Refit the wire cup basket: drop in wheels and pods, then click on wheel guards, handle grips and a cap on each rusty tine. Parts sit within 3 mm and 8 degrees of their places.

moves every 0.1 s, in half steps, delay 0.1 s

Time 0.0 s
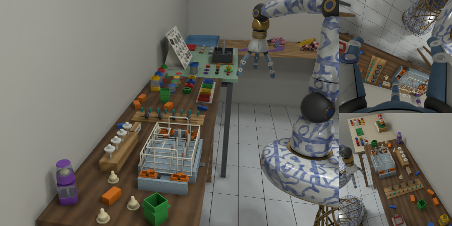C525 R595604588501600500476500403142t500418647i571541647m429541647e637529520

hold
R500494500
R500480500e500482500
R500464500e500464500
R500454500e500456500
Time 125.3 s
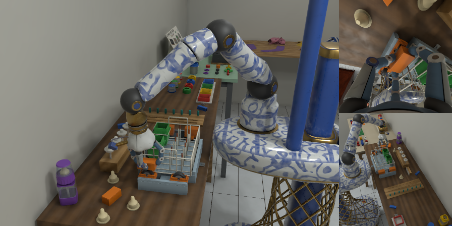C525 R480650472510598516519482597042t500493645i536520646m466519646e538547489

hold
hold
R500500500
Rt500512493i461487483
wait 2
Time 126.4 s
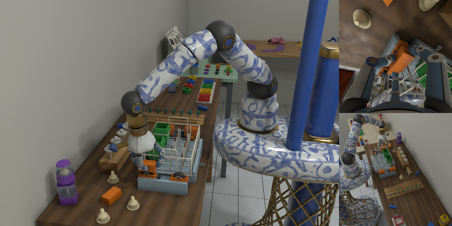C525 R480651472510598516519483597042t500493645i536521646m466519646e538547489

hold
R500510500
R500520500499498503500
R500524500t500510495
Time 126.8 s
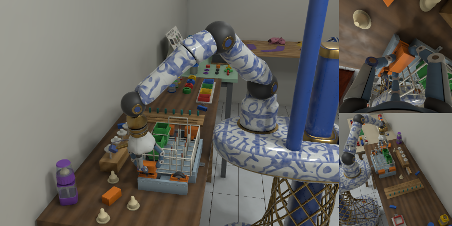C525 R480654472509598516518483597042t500493645i536521646m466519646e538548489

R502522499
R500520500
R500520500m538488483
R500522500
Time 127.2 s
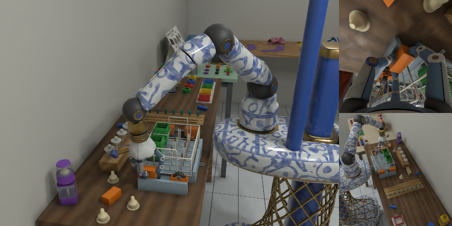C525 R480657472508598516518483597042t500494645i536521646m465520646e537549488

R500528500i462487484
R500528500t500520486i467480487m533481486
hold
Rt500518487
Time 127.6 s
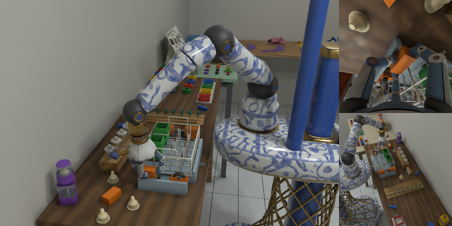C525 R480658472508598516518483597040t500497642i536521645m465519645e536550487

hold
Rt500513491i467482487
R501510506
R501502506
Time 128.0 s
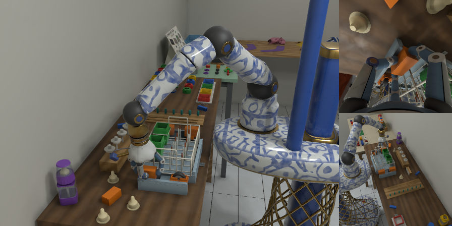C525 R480659471508598516518483597038t500499641i536519645m465518645e536551487

R499500505
R500496504
R500496504
Rt500516490i467484487
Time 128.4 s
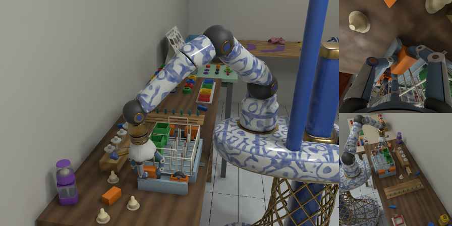C525 R480659472508598516518483597038t500498641i536518645m465517646e537550488

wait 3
Rt500508495i482491496m518492495
R499500503t500500499i499500500m501500500
Rt500499500i501500500m499500500
R500500500t500499500i501501500m499501500
R499502498503500498500t500499500i501501500m499501500
R501502497510500497500t500498500i502501500m499501500
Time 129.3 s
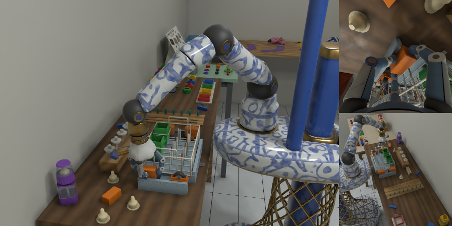C525 R480658472508598515518483597043t500496642i538519646m463518646e537550488

R500500496512500498500t500483502i507505500m494506500
R500500496511500499500t500469503i511508500m489509500
Rt500464503i514510500m486511500
Rt500472502i512508500m488508500
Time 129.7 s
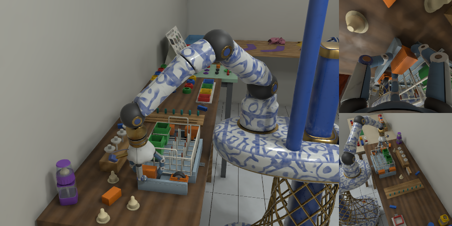C525 R480659471510597523518476595064t500479645i544524646m457523647e536553484

Rt500484501i506505500m494504500
Ri501501500m500501500
Ri498499500m503499500
Ri497498500m504498500
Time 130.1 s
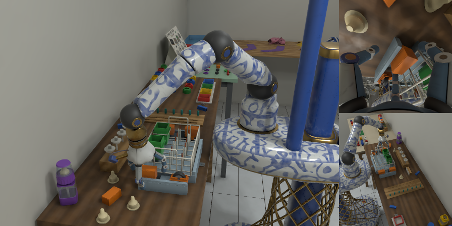C525 R480659471510597523518475595098t500451647i554531646m448530647e536554484

Ri496498500m504498500
Ri496498500m504498500
Ri496498500m504498500
Ri496498500m504498500
Ri495498500m504498500
R500498500t500496500i499500500m499500500
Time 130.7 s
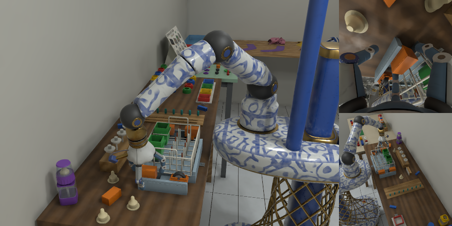C525 R480659471510597523518475595088t500450647i547527646m455526647e536554484

R500482496t500491500i505503500m494503500
R498460492i505503500
R478446482497496502500
R452444472490492503500
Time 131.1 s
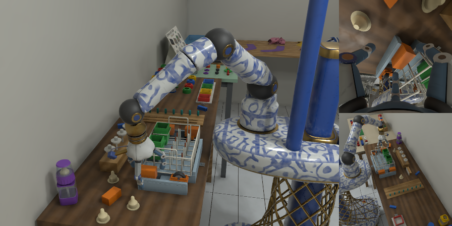C525 R479653470510597523517476595100t500442647i550529646m450529647e537552485

R422474468481488504500
R398514471476484507500
R397540476474482508500
R412548479477484508500
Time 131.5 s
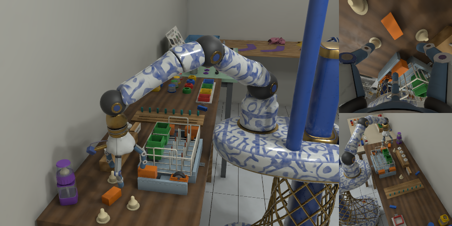C525 R461650463504599510508489599101t500441647i551530646m449529647e530558488

R439548486483490507500
R468542493491494505500
R486528496
hold
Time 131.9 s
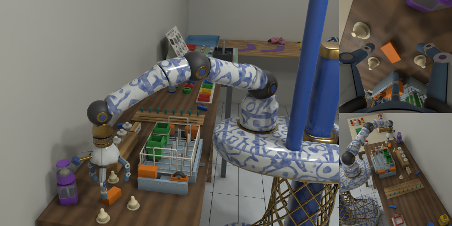C525 R450660460501600501501499600101t500441647i551530646m449529647e520570491

hold
hold
hold
R501516502498502501500t500507500i496497500m504498500
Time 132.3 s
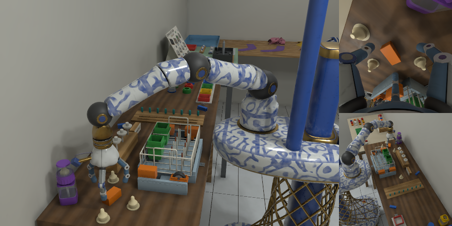C525 R449660460500600501501499600101t500441647i551530646m449529647e520571491

R504532502i495497500
R504538502m504498500
R501532502500502500500t500501500i495497500m504498500
R501518502i495497500m504497500
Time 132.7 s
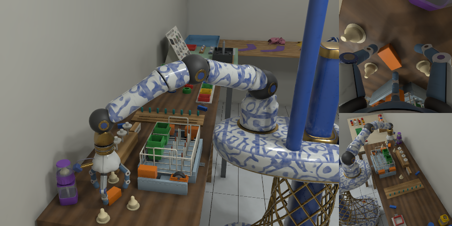C525 R450667460500600500502500600090t500448647i546527646m454527647e519574490

R501506502i495497500m504497500
Rt500504500i496497500m504498500
R500500500i496497500m505498500
Rt500505500i496498500m504498500
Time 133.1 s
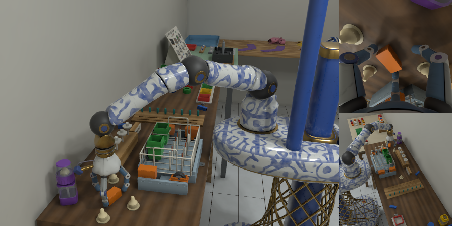C525 R450668460500600500503500600082t500450647i541523646m458524647e519574490

Rt500505500i496498500m504497500
Rt500505500i496498500m504497500
Rt500505500i496498500m504498500
Rt500505500i496498500m504498500
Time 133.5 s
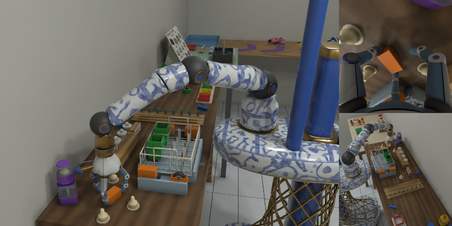C525 R450668460500600500503500600071t500456647i537521646m462521647e519574490

Rt500500499i496498500m501500500
Rt500499500i496498500m499500500
Ri496498500
Ri496498500
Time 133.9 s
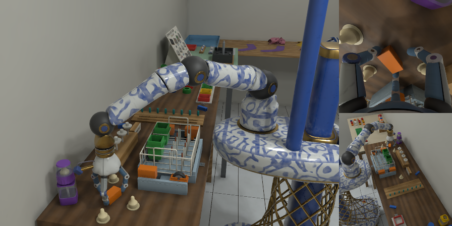C525 R450668460500600500503500600067t500456647i532519646m463522647e519574490

Ri496498500
Ri496498500
Ri496497500
Ri496497500
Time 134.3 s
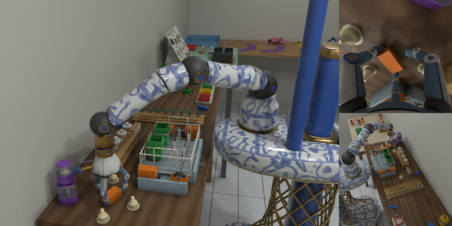C525 R450668460500600500503500600064t500456647i527516646m463522647e519574490

Ri496497500
Ri496498500
Ri496498500
Ri496498500
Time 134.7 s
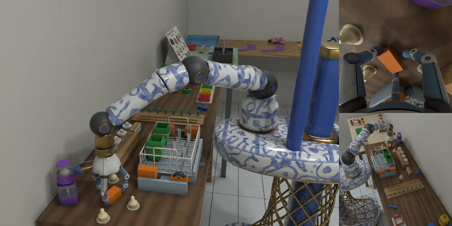C525 R450668460500600500503500600060t500456647i523513646m462522647e519574490

Ri496498500
Ri496498500
Ri496498500
Ri496498500
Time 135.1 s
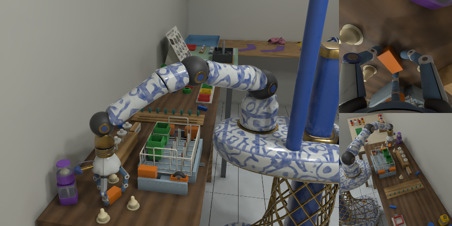C525 R450668460500600500503500600056t500456647i518510647m462522647e519574490

Ri496497500
Ri496497500
Ri496497500
Ri496498500
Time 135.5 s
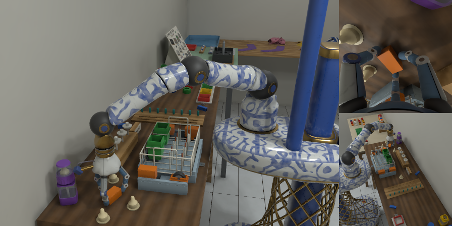C525 R450668460500600500503500600053t500456647i513507647m462522647e519574490

Ri495498500
Ri495498500
Ri495497500
Ri495497500
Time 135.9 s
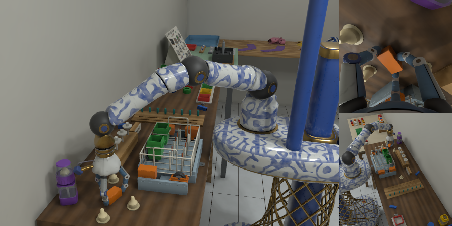C525 R450668460500600500503500600050t500456647i509505647m462522647e519574490

Rt500501500i498499499m501499500
Rt500512498i488493492m514492497
Rt500522494i478487481m527484491
Rt500529490i472484473m535480484
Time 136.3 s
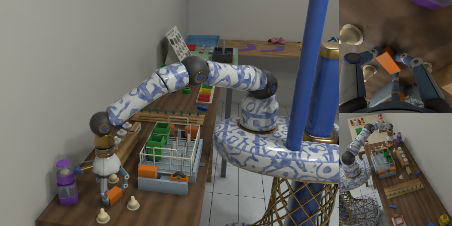C525 R450668460500600500503500600042t500458646i504502645m465521646e519574490

Ri474485476m533480485
R500496500t500527491i475485478
R503476501500496500500
R513454502500488500500
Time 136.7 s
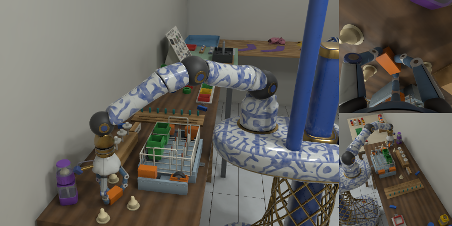C525 R450668460500600500502500600040t500460646i503502644m466521646e519574490

R537434504500468500500
R560420508502444499500
R578418511502424499500
R590424513502412499500i476486479m532479485
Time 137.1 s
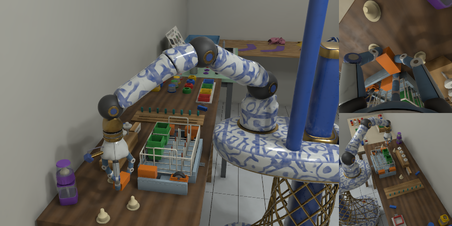C525 R459653462500600500472500596040t500460646i503502644m466521646e525560492

R597428514503408498500
R599430513505406497500
R596432512504406495500
R597432514503404494500
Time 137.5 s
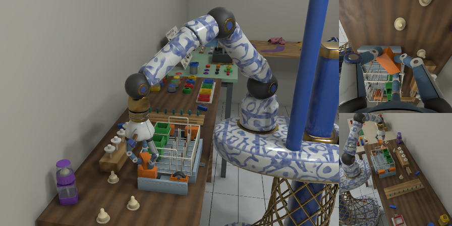C525 R480638464499600502417498556040t500460646i503502644m466521646e539539500

R596436515503406494500
R593450514501410495500
R585500512501418495500
R568554510504434495500i477486480m532478484
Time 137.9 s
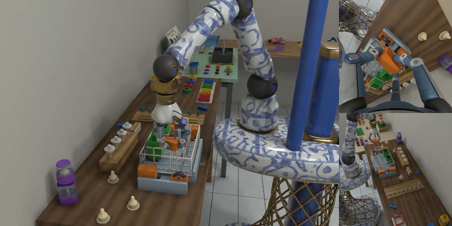C525 R502628467500600504401501484040t500460646i503502644m466521646e555525511

R537588504502462496500
R512596500
R501578502
R501556502
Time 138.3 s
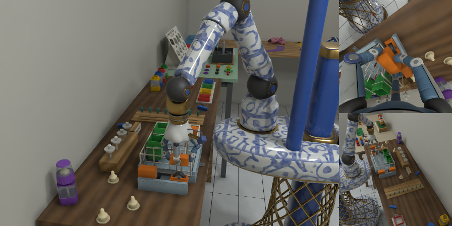C525 R507647468501600505406503467040t500459646i503502644m466521646e549529507

R501528502
R500508500i477487481
hold
hold
hold
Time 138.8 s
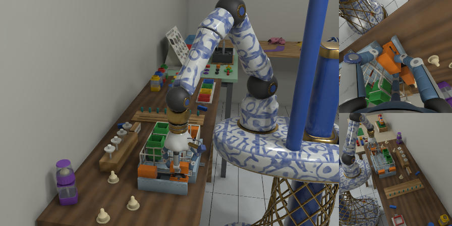C525 R507650468501600505405503468040t500459646i503502644m466521646e548531506

R498510497506500499500
R499524494511500499500
R499528494509500500500i478487482m531477484
R499524498
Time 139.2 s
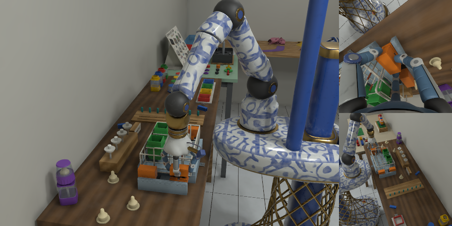C525 R507654467502599510405505468040t500459646i503502644m466521646e546533503

R500524500
R500524500
R500524500
R501528502i479488483
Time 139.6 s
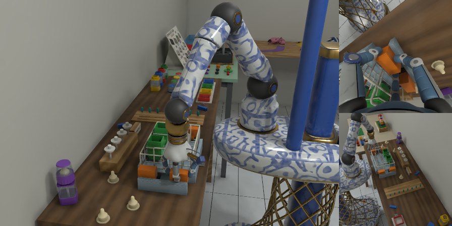C525 R507658467502599511405505468040t500459646i503502644m465520646e544536500

R501528502i476485478m533481486
hold
hold
R500510504
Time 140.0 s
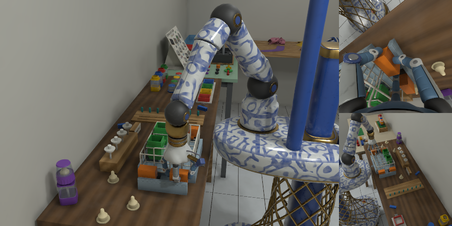C525 R507659466502599511405505468038t500460645i499500641m466522645e543537499

R500502504i479487482
R500496504
R500492504
Ri478487480
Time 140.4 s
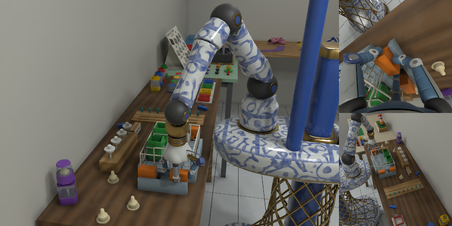C525 R507658466502599511405505468038t500460646i500501642m467522645e544536500

R500494504
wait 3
R500498504t500513497i488493491m517489495
Rt500499500i499500500m501500500
R500498504i501500500m499500500
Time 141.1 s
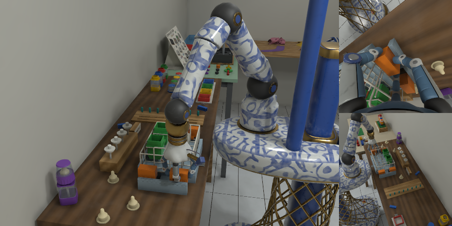C525 R507658466502599510405505468038t500460646i500501642m467522646e544536500

Rt500499500i501500500m499500500
R501498502506500499500t500499500i501501499m499500500
R500498500511500499500t500498500i501501499m498501500
R498500497511500499500t500491500i514507501m491503500
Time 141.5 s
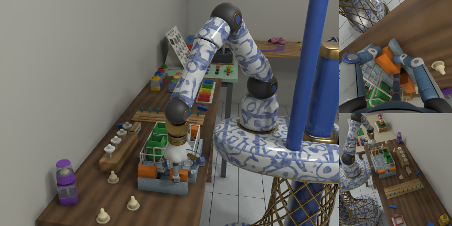C525 R507658467502599512405506468044t500457646i503503643m465524646e544536499

R500500496511500499500t500486500i529516502m486505500
Ri530516503m489504500
Rt500495500i525514502m495501500
Rt500501500i517510501m500499500
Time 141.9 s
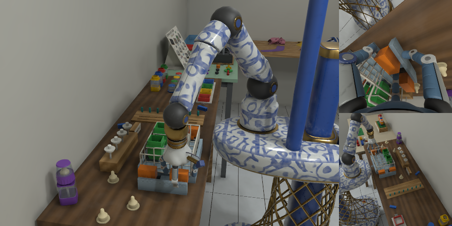C525 R507658466503598519405509469077t500445646i526515645m453528646e544538496

Rt500503501m502498501
R499496498t500504501i496498501m503498501
R500476496t500509500i490494500m507496500
R500452491t500512500i490494500m510494500
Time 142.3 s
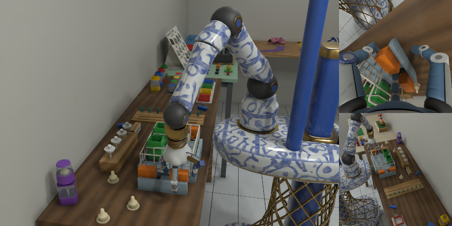C525 R507658466503598519405509469086t500446647i540523646m454527647e544538496

R498424488t500512500i490494500m510494500
R491404492499496498500t500512500i496498500m510494500
R476402523498484497500t500512500i496498500m511494500
R460414559497472495500t500503499i495497499m504498499
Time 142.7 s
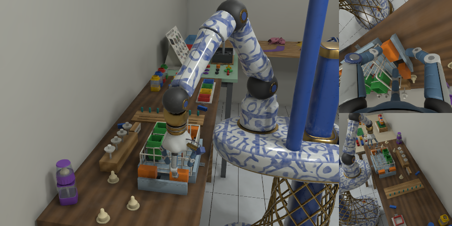C525 R506642464503598518406509468059t500461647i528517647m465520647e549533501

R449450593494464494500t500511496i484490494m515492495
R445486614494462494500t500503500i500499500m503498500
R443504622495460496500t500508499i493496498m509494498
R446508623495458496500t500497502i507505503m497502502
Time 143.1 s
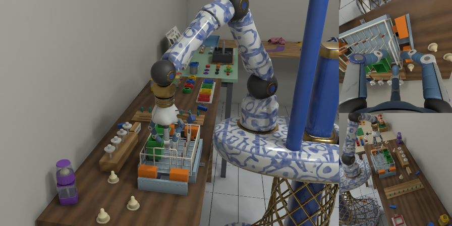C525 R494631485503599515419511442037t500471645i521512644m476514645e550526516

R446508623495458496500t500497501
R444508624495458496500
R445506621496458498500
R446506620495458499500
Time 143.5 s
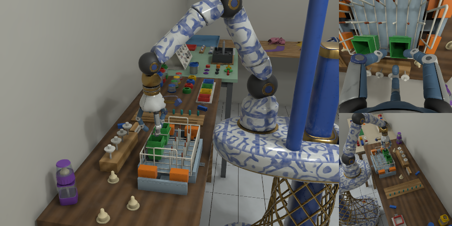C525 R484633509502599511438510422044t500470646i525515646m475515646e547526525

R446506620495458499500i501500500
R443508622496458498500
R443508622496458498500
R445508621496458500500
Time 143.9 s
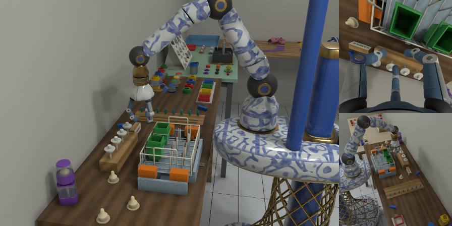C525 R471634539502600507470507405045t500469646i526515647m474515646e539532540

R445506621494458501500
R446506623496456500500
R445510621497458502500
R444516617497460502500
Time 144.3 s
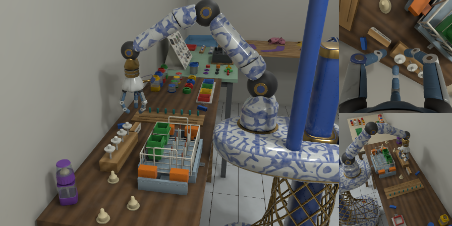C525 R461636562502600503497503400045t500469646i526515647m474515646e533538552

R443542606497464502500
R445568589497470502500
R455586555499480503500
R466592526
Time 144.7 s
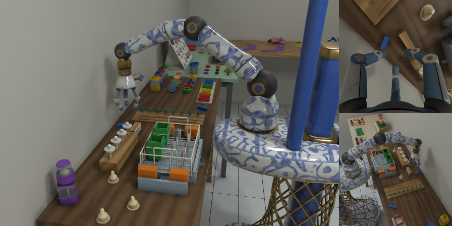C525 R449644586501600500524499403045t500469646i526515647m474515646e523556566

R476578507
R484554500501498502500
R492528498
R498508497501500502500
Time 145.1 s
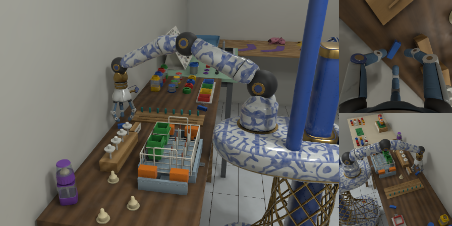C525 R444661590501600500528499404045t500469646i526515647m474515646e517570569

hold
hold
R500500500
hold
hold
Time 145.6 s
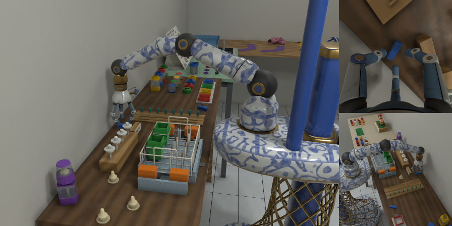C525 R444662589500600500528500404045t500469646i526515647m474515646e517570569

R502516499
R503530498
R503536501
R503532501
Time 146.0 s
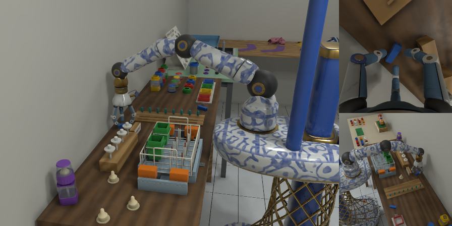C525 R444666589500600500528500404045t500469646i526515647m474515646e516572569

R502518499
hold
R500500500
hold
Rt500502500i498499500m502499500
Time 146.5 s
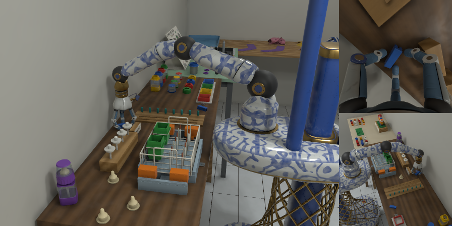C525 R444670589500600500528500404045t500469646i526515647m474515646e516574569

Rt500504500i496497500m504498500
Rt500504500m504497500
Rt500504500i496498500m504497500
Rt500504500i495498500m504497500
Rt500504500i495498500m504498500
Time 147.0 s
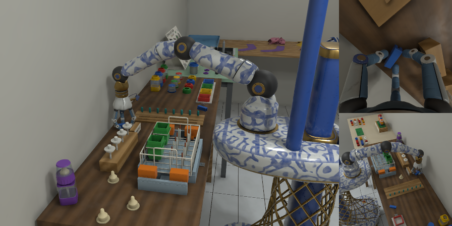C525 R444670589500600500528500404035t500474646i522512647m479512646e516574569

Rt500504500i496497500m504498500
Rt500504500i496497500m504498500
Rt500504500i496497500m504498500
Rt500499500i499500500m504497500
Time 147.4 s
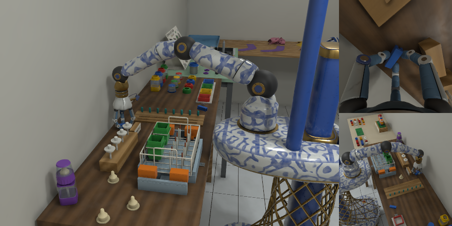C525 R444670589500600500528500404026t500478647i518510647m482511647e516574569

Rm504497500
Rm505496500
Rt500508497i491494496m508495496
Rt500523489i474485483m523486483
